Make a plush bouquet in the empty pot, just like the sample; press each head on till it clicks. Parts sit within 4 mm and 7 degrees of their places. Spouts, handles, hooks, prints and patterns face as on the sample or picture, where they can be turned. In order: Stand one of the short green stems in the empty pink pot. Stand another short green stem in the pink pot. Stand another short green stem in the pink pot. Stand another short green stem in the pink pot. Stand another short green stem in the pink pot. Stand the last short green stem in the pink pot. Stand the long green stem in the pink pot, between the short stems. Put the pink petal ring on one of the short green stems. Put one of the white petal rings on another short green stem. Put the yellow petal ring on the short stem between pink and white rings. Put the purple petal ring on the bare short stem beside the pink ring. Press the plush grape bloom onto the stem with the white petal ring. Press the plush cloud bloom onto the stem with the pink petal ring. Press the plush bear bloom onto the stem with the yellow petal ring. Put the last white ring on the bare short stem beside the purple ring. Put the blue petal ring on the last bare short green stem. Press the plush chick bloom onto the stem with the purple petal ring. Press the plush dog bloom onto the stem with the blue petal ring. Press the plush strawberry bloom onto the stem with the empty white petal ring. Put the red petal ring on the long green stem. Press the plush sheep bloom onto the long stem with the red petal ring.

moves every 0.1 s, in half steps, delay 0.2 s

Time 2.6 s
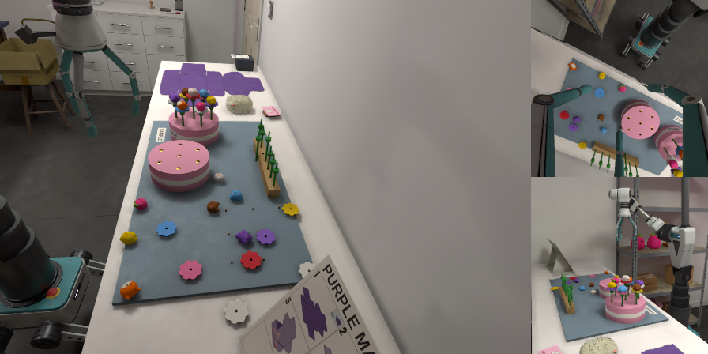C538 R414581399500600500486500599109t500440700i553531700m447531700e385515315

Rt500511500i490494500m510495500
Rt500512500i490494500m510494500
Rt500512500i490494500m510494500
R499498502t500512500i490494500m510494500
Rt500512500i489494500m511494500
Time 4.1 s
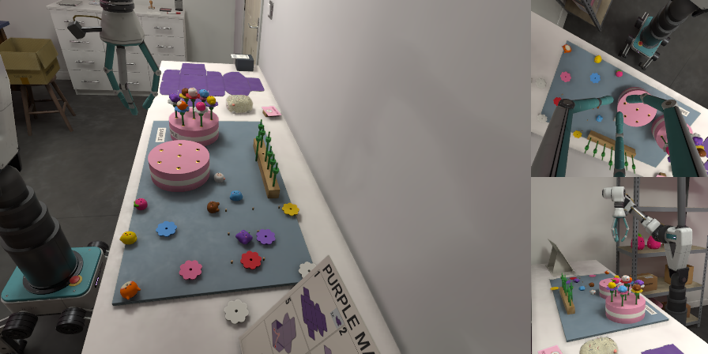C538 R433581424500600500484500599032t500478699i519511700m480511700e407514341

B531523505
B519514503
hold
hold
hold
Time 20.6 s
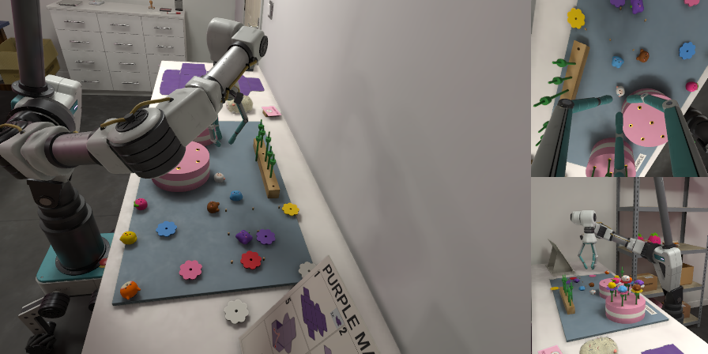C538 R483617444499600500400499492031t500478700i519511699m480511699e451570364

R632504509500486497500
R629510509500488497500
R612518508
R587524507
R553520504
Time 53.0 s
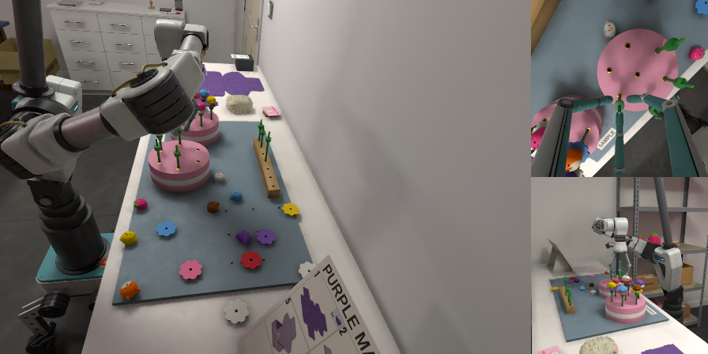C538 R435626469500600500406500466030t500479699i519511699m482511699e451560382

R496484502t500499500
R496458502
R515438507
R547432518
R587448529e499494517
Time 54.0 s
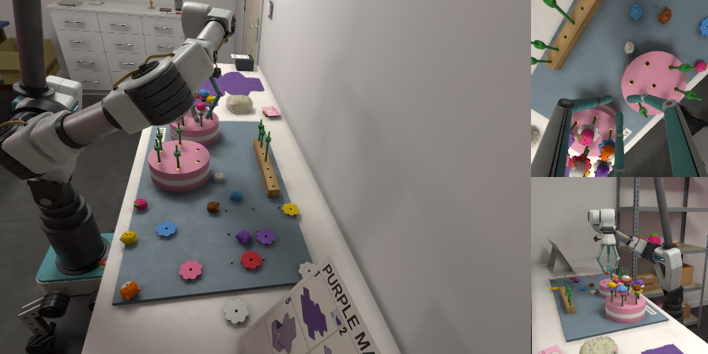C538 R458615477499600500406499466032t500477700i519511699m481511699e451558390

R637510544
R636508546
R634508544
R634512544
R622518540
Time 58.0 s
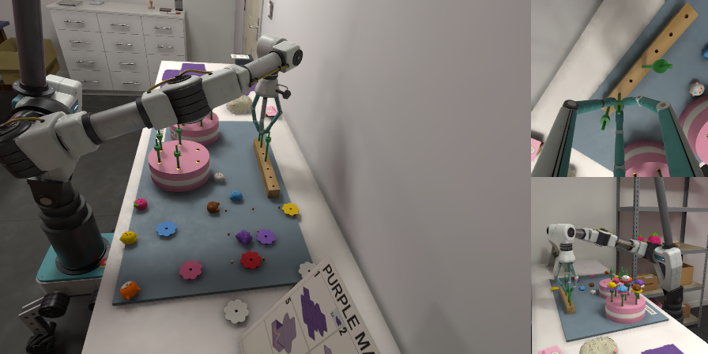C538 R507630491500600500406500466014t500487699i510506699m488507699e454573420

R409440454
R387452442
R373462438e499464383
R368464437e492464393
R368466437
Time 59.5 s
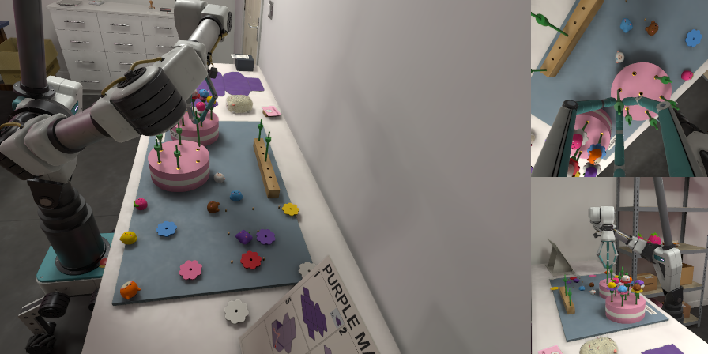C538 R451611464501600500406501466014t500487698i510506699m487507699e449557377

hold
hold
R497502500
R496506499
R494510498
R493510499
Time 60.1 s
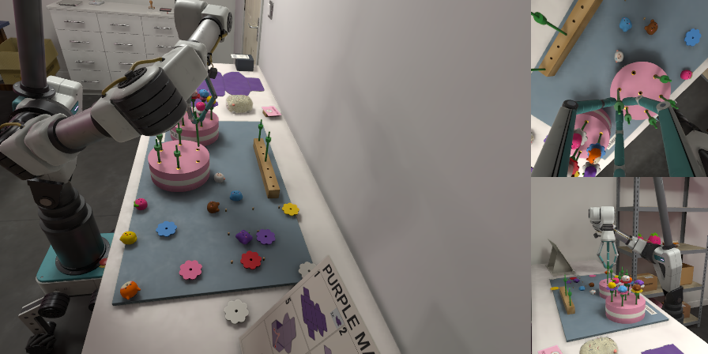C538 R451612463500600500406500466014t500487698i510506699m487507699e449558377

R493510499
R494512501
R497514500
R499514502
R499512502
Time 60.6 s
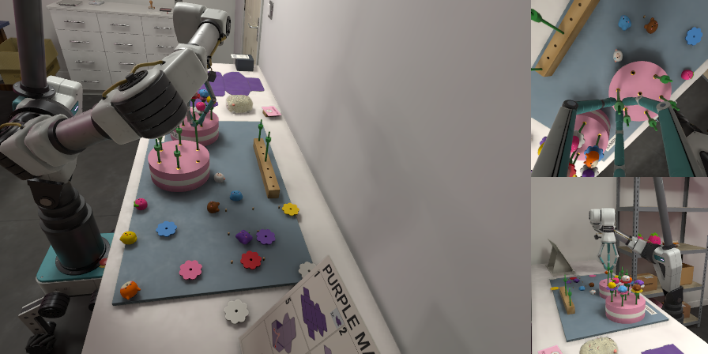C538 R451614463500600500406500466014t500487698i510506699m487507699e449559376

R499512502
R499512502
R497514503
R499512504
R499512504
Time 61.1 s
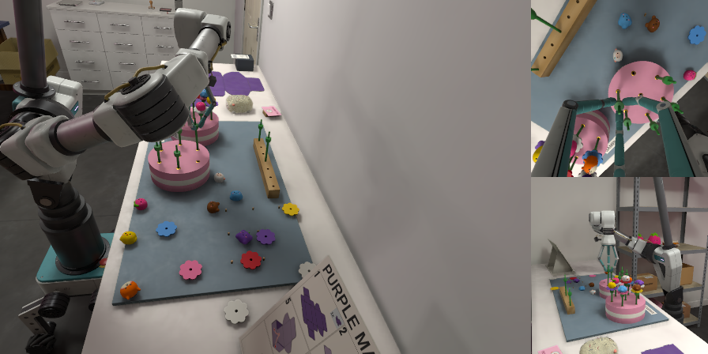C538 R451618463500600500406500466014t500487698i510506699m487507699e450560376

R499512504
R499514502
R499514502
R499514502
R497512503t500512496i479489490
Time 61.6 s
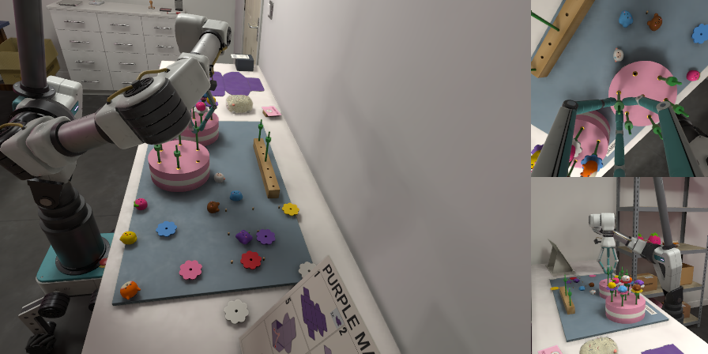C538 R451621463500600500406500466014t500487698i510506699m487507699e451562376

R497512503e503506497
R500512503e501504496
R500512503
R500514503
R500514503t500513496i480490491m520490491
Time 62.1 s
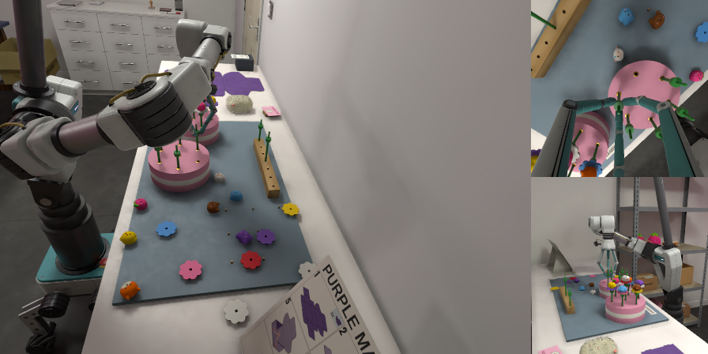C538 R451624464500600500406500466013t500486698i510506698m487507699e451562376

hold
R496504502
hold
hold
hold
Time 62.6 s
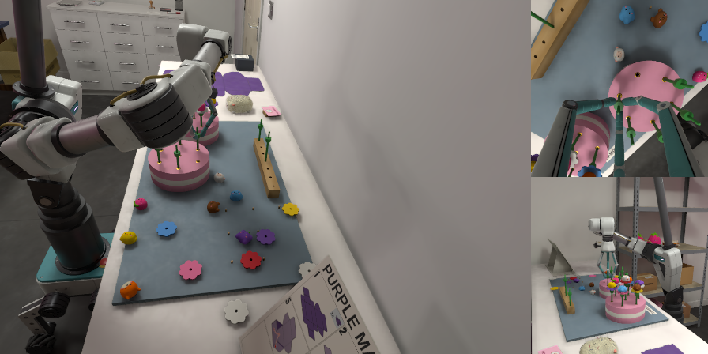C538 R452626464500600500406500466014t500486698i510506698m487507699e451563376

Rt500508497i486493494m513493495
Rt500502499i497498499m503498499
Rt500499500i501500500m499500500
Rt500499500i501501500m499501500
Rt500498500i501501500m499501500
Rt500498500i501501500m498501500
Rt500494500i506504500m495503500
Ri506504500
Rt500496501
Ri503501501
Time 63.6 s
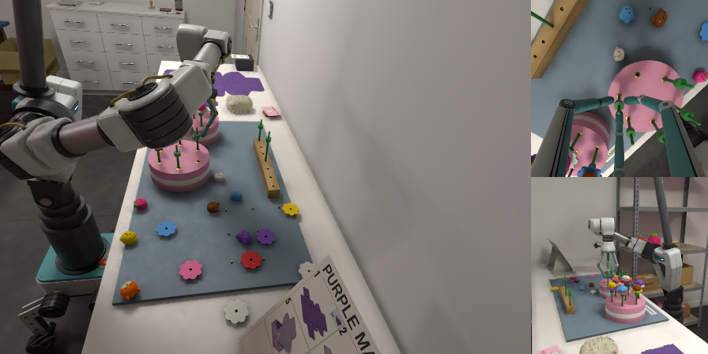C538 R451626464500600500406500466030t500478699i518511699m481511699e451563376

hold
hold
R499492502m500500501
R499472502
R505450507
R522436520
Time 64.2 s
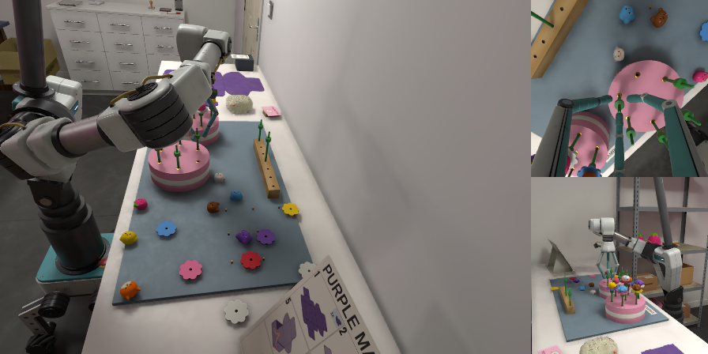C538 R452626464500600500406500466032t500478700i520511700m480511699e451563376

R545440539
R571464558
R588488572
R599506578
R602512578
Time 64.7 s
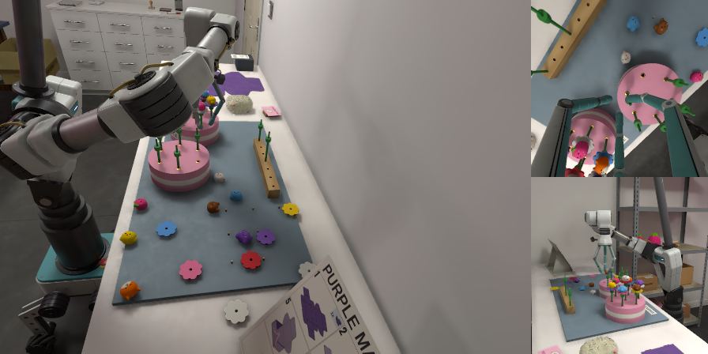C538 R462616471499600500406499466032t500478700i520511700m480511700e451560385

R601514579
R601514579
R601516579
R601516579
R600516576
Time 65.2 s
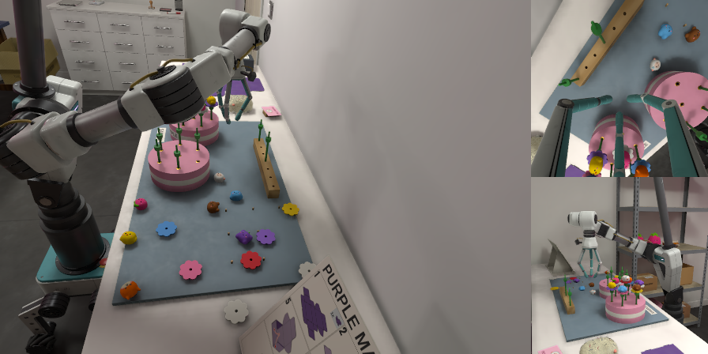C538 R481618486499600499406499465032t500478700i520511700m480511700e453565406

R594514574e467532646
R579512561e460536645
R559506548
R531500528
hold
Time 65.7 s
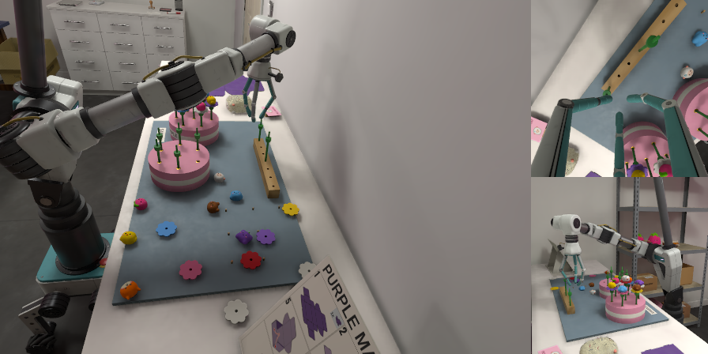C538 R501622501498600499406498466032t500478700i520511700m480511700e447571435

hold
hold
R496498499
R496498499
hold
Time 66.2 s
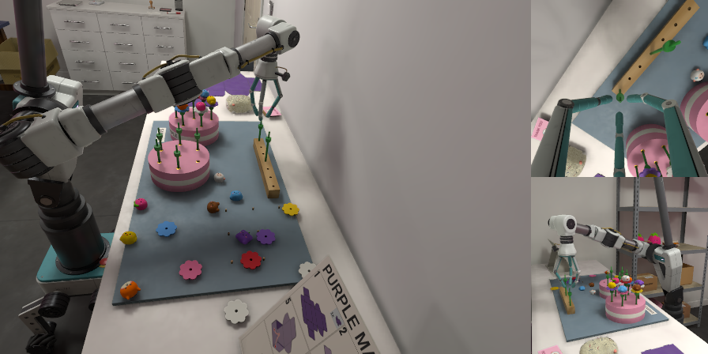C538 R505622503500600500406500465032t500478700i520511700m480511700e445573440

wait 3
R493500497
hold
R493500497
hold
hold
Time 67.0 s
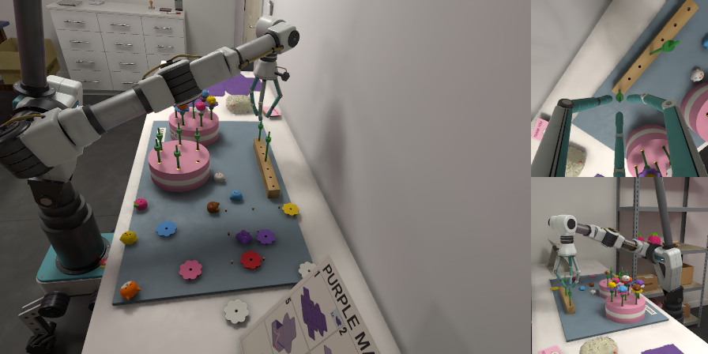C538 R505622503500600500406500466032t500478700i520511700m480511700e446573439

hold
R494514501
R493528499
R494544498
R496550499
R496544499
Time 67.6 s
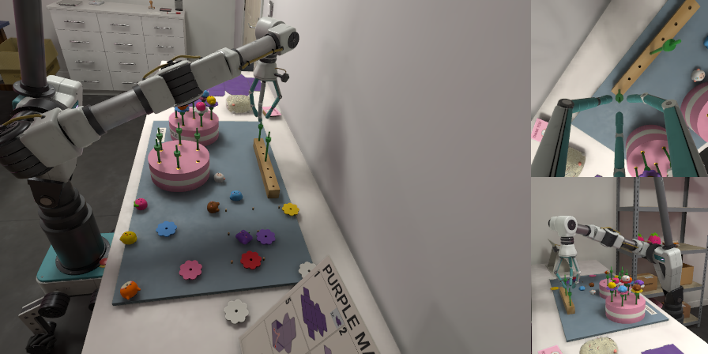C538 R504625503500600500406500466032t500478700i520511700m480511700e448573436

R494534501
R497520500
hold
hold
R494498501
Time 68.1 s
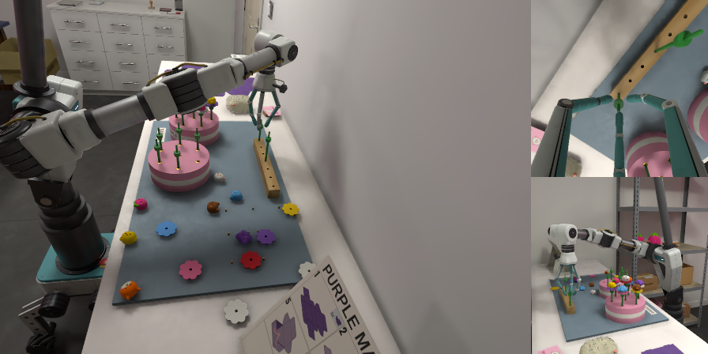C538 R504633502500600500406500466032t500478700i520511700m480511700e450576432

hold
hold
hold
hold
hold
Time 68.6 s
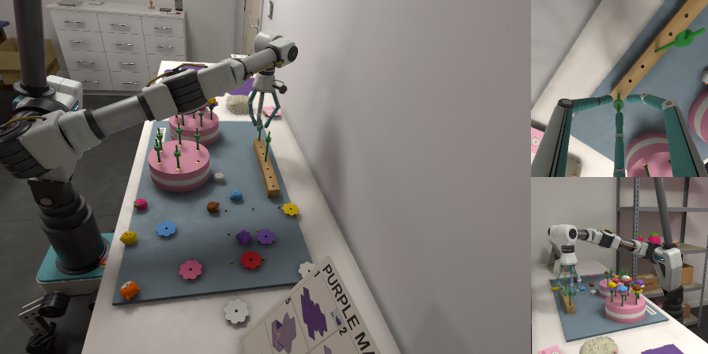C538 R504633502500600500406500466032t500478700i520511700m480511700e450576432

R499498502
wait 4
Rt500505500i495497500m505497500
hold
Rt500505500i495497500m505497500
Rt500505500i495497500m505497500
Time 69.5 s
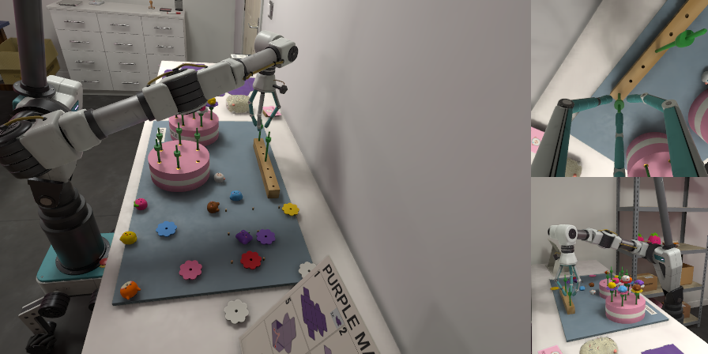C538 R504633503500600500406500466027t500480700i517510700m483510700e450576433

Rt500502499i497498499m504498499
Rt500508497i490494496m510494496
Rt500513495i483490493m517490493
Rt500517494i479489491m520488491
Rt500516495
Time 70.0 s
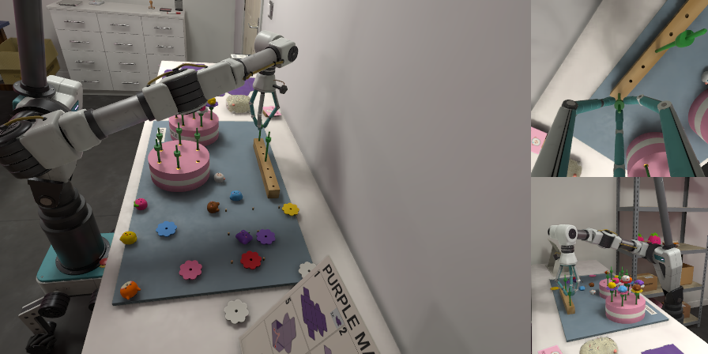C538 R504633503500600500406500466015t500485699i512507699m488507699e450576433

Rt500515495
R496484502i481488491
R496462502m520488491
R488440493
R473430476
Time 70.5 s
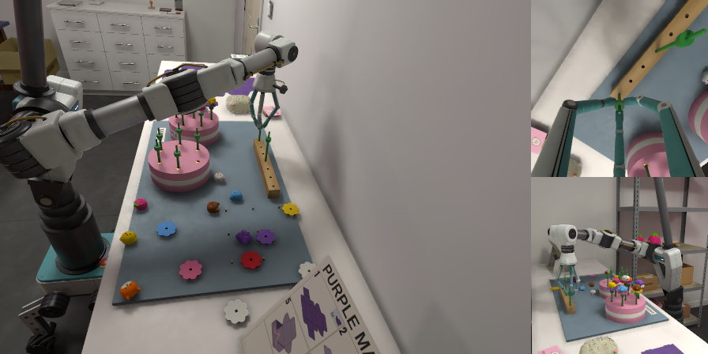C538 R504631503500600500406500466014t500487698i511507699m489506699e449575434

R455436451
R436450427
R421464410
R413472404
R412474403e506466363
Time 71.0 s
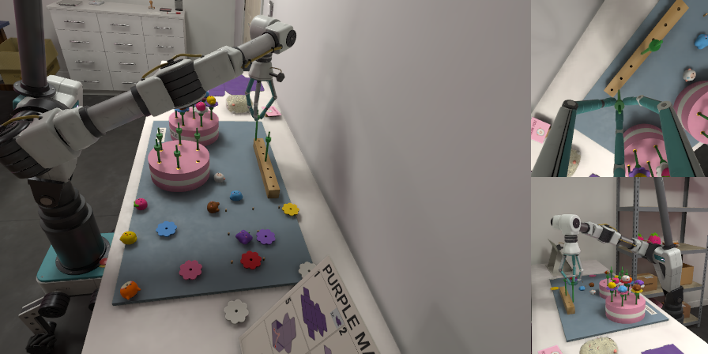C538 R496619493501600500406501466014t500487698i511507699m489506699e451565416

R410476404500500503500e498472372
R410476404
R410476404
R412476405
R412474405
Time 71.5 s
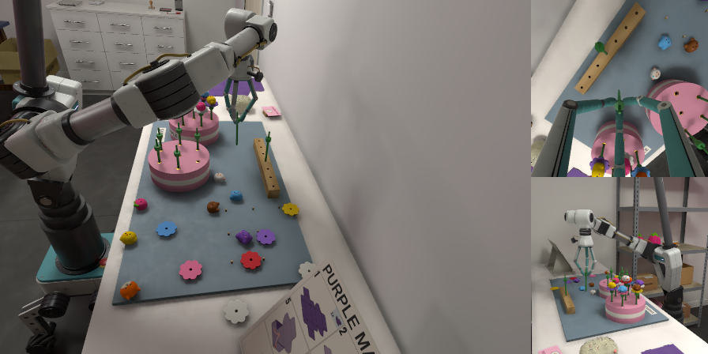C538 R479615474501600501406501466014t500487698i511507699m489506699e451558388

R412476405
R412480405
R422488416i482487492e472500410
R436502433e477504430
R457508458
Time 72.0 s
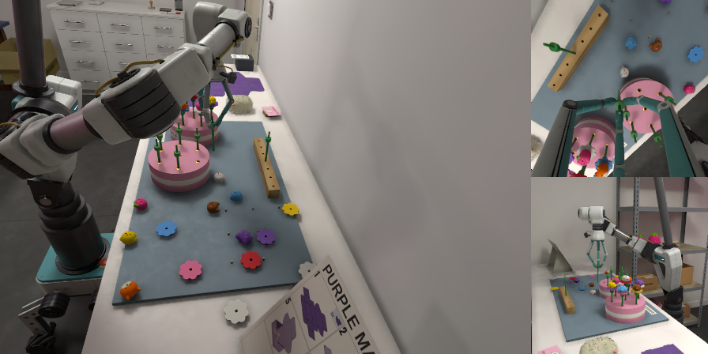C538 R460611452500600501406501466014t500487698i511507699m489506699e445556366

R476508478
hold
hold
hold
hold
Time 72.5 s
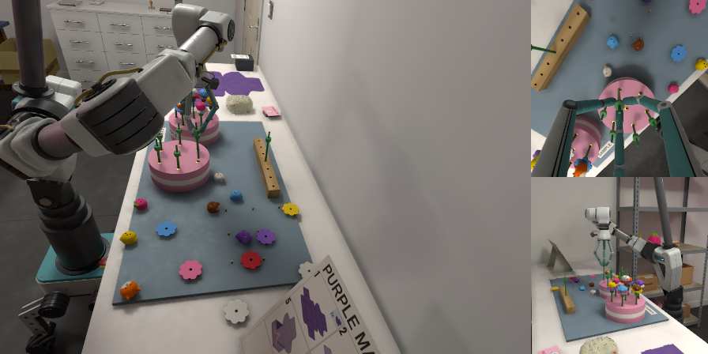C538 R455612447500600500406500466014t500486698i512506699m489506699e443557360

hold
hold
hold
R497498503
hold
R499498504
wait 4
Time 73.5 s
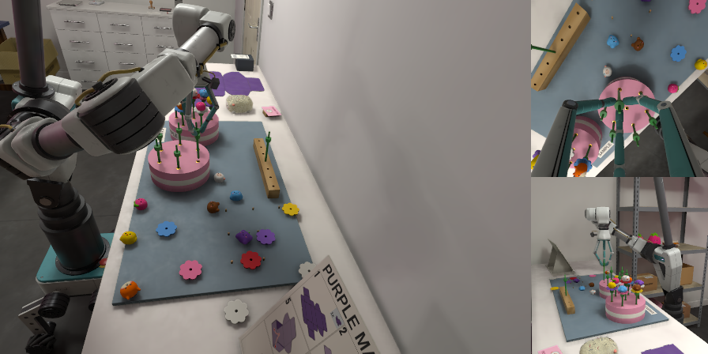C538 R455612447500600500406500466014t500486698i512506699m489506699e443557361

R497502500
R496508499
R496512499
R496514499
R496512502
R496512502
R497512503
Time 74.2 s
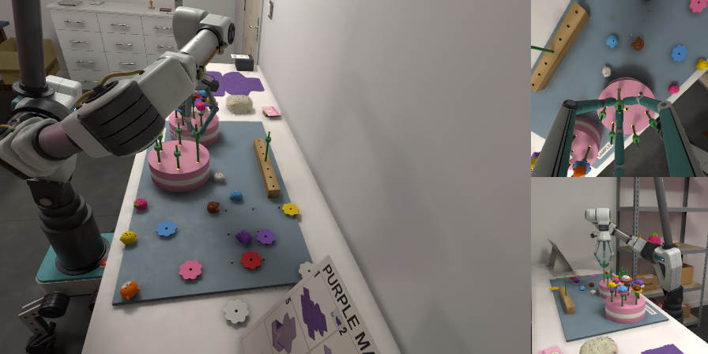C538 R454614447500600500406500465014t500486698i512506699m489506699e444558360

R499514502
R499514502
R499512502
R496512502i481488491m519487491
R496512502
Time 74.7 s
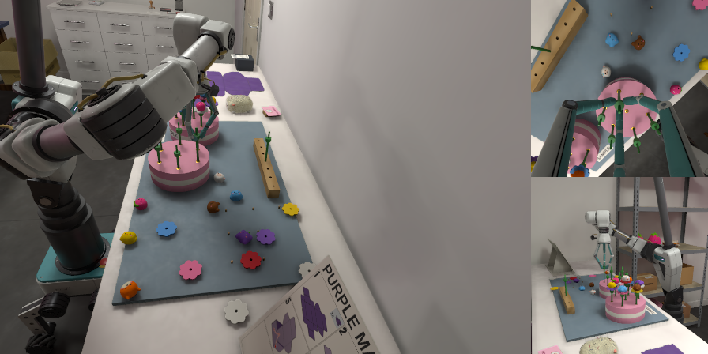C538 R455618447500600500406500466014t500486698i512506699m489506699e444559360

R497514503
R499512502
R499512502
R499512502
R497514503
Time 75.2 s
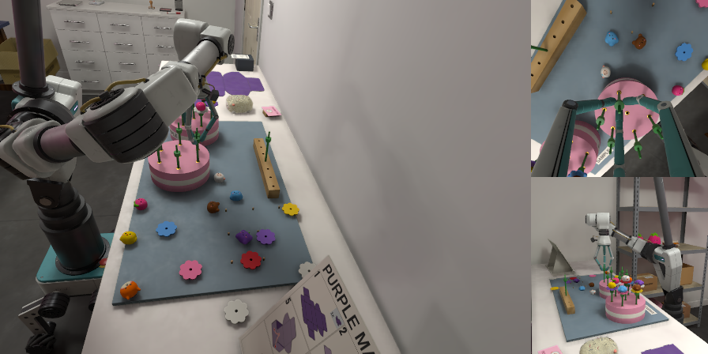C538 R455620447500600500406500466014t500486698i511507699m489506699e445561359

R497514503
R497512503
R497512500
R497512500
R497514500
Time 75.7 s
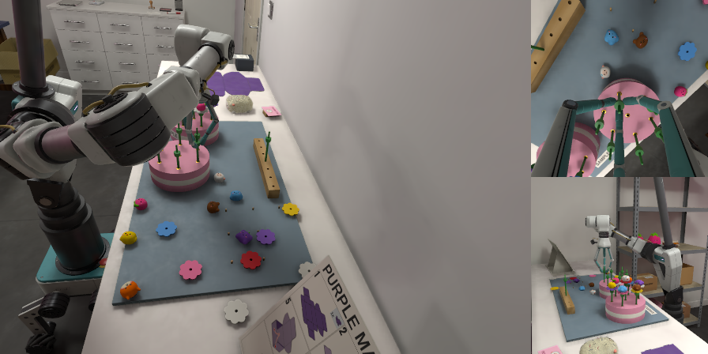C538 R455624447500600500406500465014t500486698i511507699m489506699e445562359

R499512502
R497508503
hold
hold
hold
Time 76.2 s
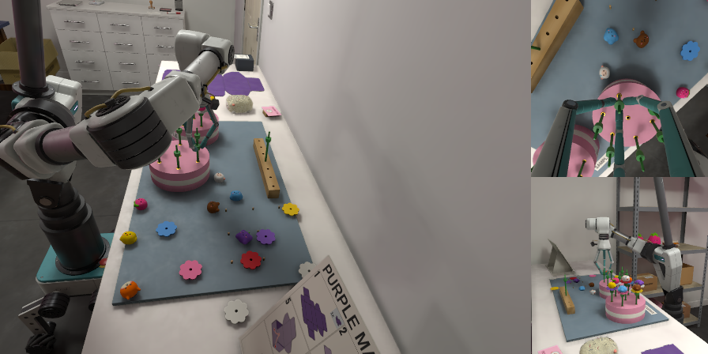C538 R455626447500600500406500466014t500486698i511507699m489506699e446563359

Rt500511497i485490494m516490493
Rt500504499i494496498m506496498
Rt500499500i501500500m499500500
Ri501501500m499501500
Rt500499500i501501500m499501500
Rt500498500i502501500m498501500
Rt500495500i505503500m495503500
Rt500494500i505503500m494503500
hold
Ri502501500
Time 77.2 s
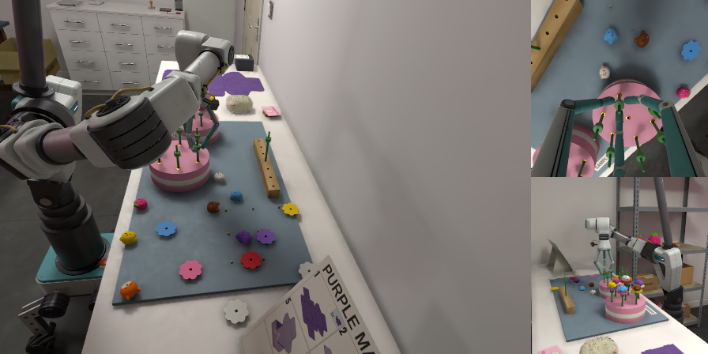C538 R455626447500600500406500466025t500481699i516509699m484509699e446563359

hold
Rm500501500
R499496502
R499476502
R502452501t500500501e489478501
R526440513e494478513
